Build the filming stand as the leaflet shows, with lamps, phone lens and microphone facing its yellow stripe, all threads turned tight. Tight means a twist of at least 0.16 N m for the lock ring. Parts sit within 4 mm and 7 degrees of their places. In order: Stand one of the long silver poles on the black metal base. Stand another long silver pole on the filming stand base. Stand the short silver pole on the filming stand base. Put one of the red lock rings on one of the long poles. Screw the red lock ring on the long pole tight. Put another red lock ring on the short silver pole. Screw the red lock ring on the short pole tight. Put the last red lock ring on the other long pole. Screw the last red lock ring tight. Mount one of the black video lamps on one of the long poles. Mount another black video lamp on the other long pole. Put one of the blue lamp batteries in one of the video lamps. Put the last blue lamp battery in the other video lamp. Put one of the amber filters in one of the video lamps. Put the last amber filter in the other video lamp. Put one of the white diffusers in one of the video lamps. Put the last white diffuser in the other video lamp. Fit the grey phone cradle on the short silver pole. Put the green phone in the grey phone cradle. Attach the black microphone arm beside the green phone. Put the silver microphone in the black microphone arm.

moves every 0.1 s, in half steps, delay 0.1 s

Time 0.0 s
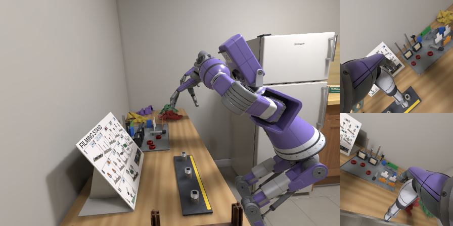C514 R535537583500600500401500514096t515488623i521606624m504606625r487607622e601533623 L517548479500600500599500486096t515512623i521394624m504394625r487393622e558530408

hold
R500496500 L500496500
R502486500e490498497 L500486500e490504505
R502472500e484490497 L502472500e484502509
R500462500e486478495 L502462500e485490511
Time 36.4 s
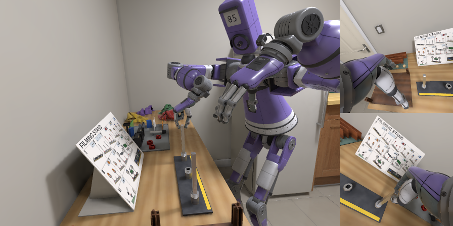C514 R511571464498600500400498496010t515529624i515563626m507545564r490543556e508507532 L541529364489597523590500544096t515512623i521394624m504394625r487393622e633518377

Rm499499504r500499505
R500498500m499499507r500499505
R500484500m499500505r500499505
R499468502m500500505
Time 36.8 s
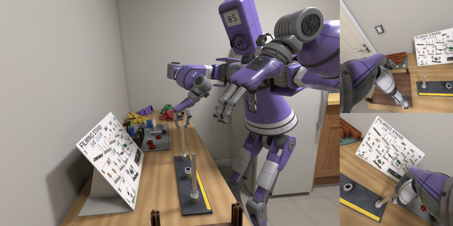C514 R511570464498600500400498496011t515529624i515566626m506543570r490541563e508507532 L541529364489597523590500544096t515512623i521394624m504394625r487393622e633518377

R496446502r500499502
R487434508t500498500i500502499
R453460530t500497500
R419500552i500502500
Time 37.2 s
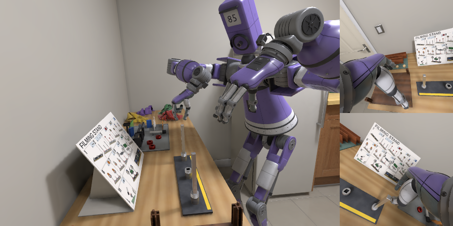C514 R509559465498600500400498496012t515528624i515566625m506544574r490540566e508501535 L541529364488597523590500544096t515512623i521394624m504394625r487393622e633518377

R402524564
R399526565
R399528565500500500500
R399528565e510516570
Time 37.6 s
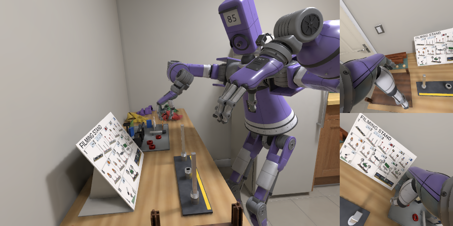C514 R488563478498600500400498496015t515526624i515568626m506544574r490540566e508504552 L541529364489597523590500544096t515512623i521394624m504394625r487393622e633518377

R398528566e511514558
R397526565e512516551
R398528566498502499500e510518540
R401528563
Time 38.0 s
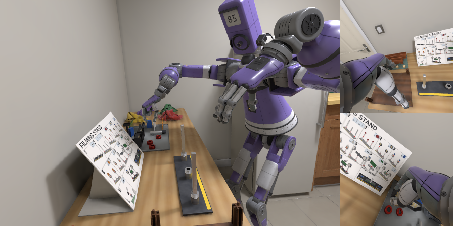C514 R467569492499600500400499496015t515526624i515568626m506544574r490540566e510508565 L541528364488597523590500544096t515512623i521394624m504394625r487393622e633518377

R399528565
R399528565
R401526563
R401528563
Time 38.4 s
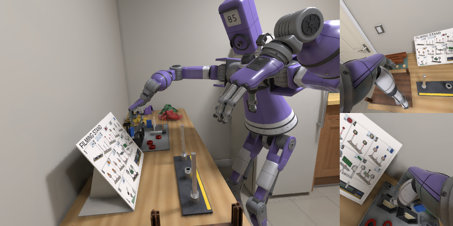C514 R446575506500600500400500497015t515526624i515568626m506544574r490540566e512511569 L541529364489597523590500544096t515512623i521394624m504394625r487393622e633518377

R399528562500500500500
R403528560
R428530543
R453534527
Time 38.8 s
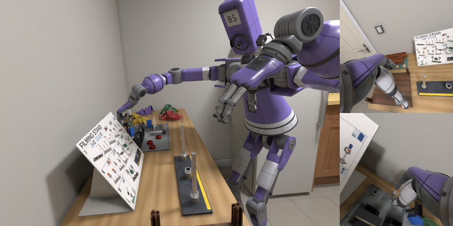C514 R425581520501600500400501497015t515526624i515568626m506544574r490540566e510516565 L541529364489597523590500544096t515512623i521394624m504394625r487393622e633518377

R478522509
hold
hold
hold
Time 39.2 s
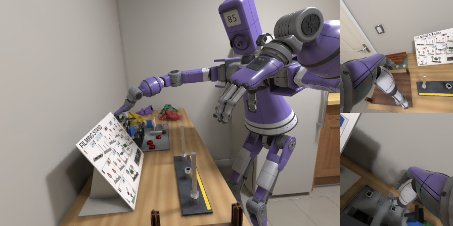C514 R421585522500600500400500497015t515526624i515568626m506544574r490540566e509520561 L541529364489597523590500544096t515512623i521394624m504394625r487393622e633518377

hold
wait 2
R500500497
hold
hold
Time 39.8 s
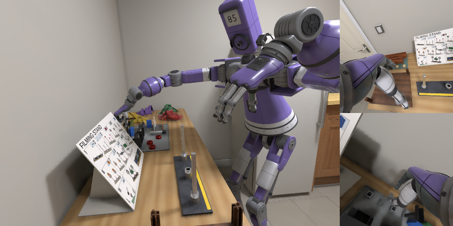C514 R421585522500600500400500497015t515526624i515568626m506544574r490540566e509520560 L541529364489597523590500544096t515512623i521394624m504394625r487393622e633518377

hold
R502514501500502500500
R502528501
R500534500
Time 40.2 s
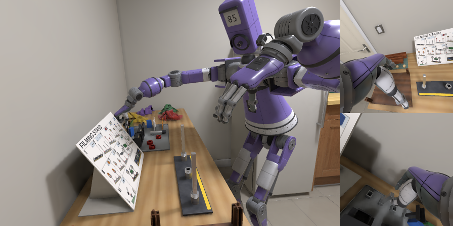C514 R421587522500600500400500498015t515526624i515568626m506544574r490540566e509520560 L541529364489597523590500544096t515512623i521394624m504394625r487393622e633518377

R500532500
R500522500
hold
hold
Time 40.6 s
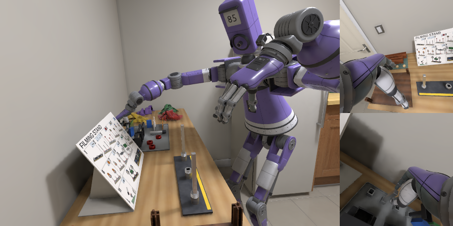C514 R421592522500600500400500498015t515526624i515568626m506544574r490540566e509524559 L541529364489597523590500544096t515512623i521394624m504394625r487393622e633518377

Rt500503500i500497500
Rt500505500i500494500
Rt500505500
Rt500505500i501494500
Rt500504500i501494500
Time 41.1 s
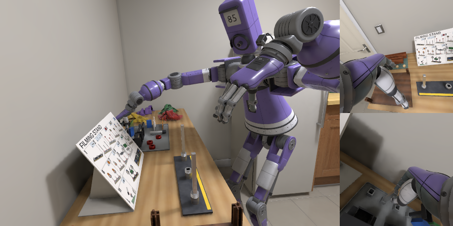C514 R421592522500600500400500498008t515530624i515562626m506544574r490540566e509524559 L541529364489597523590500544096t515512623i521394624m504394625r487393622e633518377

Rt500504500i501494500
Rt500504500i500494500
Rt500504499i500496498
Rt501508497i501492496m500500498r500501498
